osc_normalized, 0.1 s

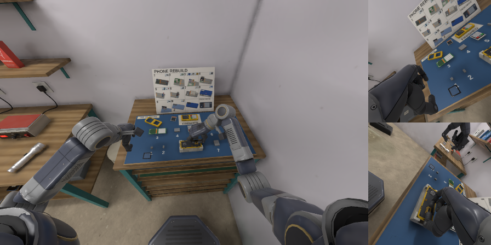R 493 -74 45, 0 0 -100, 0 100 0, 5, tips 17 32 106, 18 61 108, 6 44 64, -10 42 57, -22 41 52. L 434 222 147, 0 0 -100, -100 -6 0, 24, tips 16 -19 106, 16 -74 108, 7 -43 74, -10 -40 66, -21 -39 60. Base. Camera 114 -1 606, 69 -1 -72, -2 -100 0

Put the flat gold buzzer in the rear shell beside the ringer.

[-0.001, 0.000, -0.006, 0.000, 0.000, 0.000, 1.00, 0.000, 0.000, 0.000, 0.000, 0.000, 0.000, 0.000, 0.000, 0.000, 0.000, 0.000, 0.000, 0.000, 0.000, 0.000, 0.000, 0.000, 0.000, 0.000, 0.000, 0.000, 0.48, 0.000, 0.000, 0.000, 0.000, 0.000, 0.000, 0.000, 0.000, 0.000, 0.000, 0.000, 0.000, 0.000, 0.000, 0.000, 0.000, 0.000, 0.000]
